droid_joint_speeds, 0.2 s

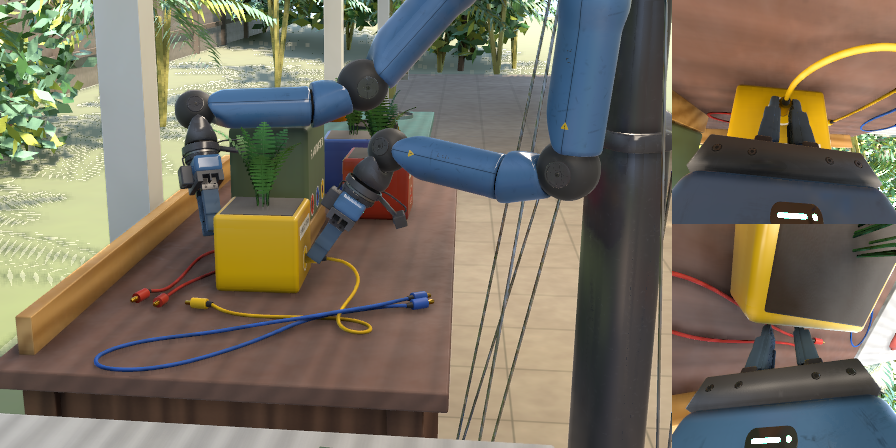R joints 1 35 55 27 -94 -9, 620 -126 913, -7 46 -89, -13 88 46, 29. L joints -45 -3 99 -20 -68 27, 441 -49 875, 55 -11 -82, 33 94 9, 16. Torso joints 760. Base. Camera 739 1531 1361, -20 -94 -26, -98 21 -1

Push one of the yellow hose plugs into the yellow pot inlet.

[0.01, -0.01, 0.01, 0.00, -0.01, 0.00, 0.68, 0.30, -0.10, 0.12, 0.65, 0.25, -0.25, 1.00, 0.000, 0.000, 0.000, 0.00]
